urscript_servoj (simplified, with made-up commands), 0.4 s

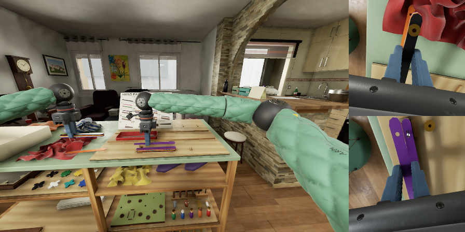R joints 105 8 -88 95 105 -92 -15, 657 220 74, 0 0 -100, 98 21 0, 16. L joints 136 81 -117 107 101 -105 -52, 618 601 109, 0 0 -100, 98 21 0, 16. Torso joints 465. Camera 154 19 371, 95 13 -29, 13 -99 0
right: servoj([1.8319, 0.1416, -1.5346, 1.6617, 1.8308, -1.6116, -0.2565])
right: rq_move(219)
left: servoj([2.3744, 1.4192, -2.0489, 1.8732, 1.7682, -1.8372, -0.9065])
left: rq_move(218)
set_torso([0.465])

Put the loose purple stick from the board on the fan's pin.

right: servoj([1.8253, 0.1434, -1.5371, 1.6443, 1.8231, -1.6140, -0.2772])
right: rq_move(232)
left: rq_move(230)
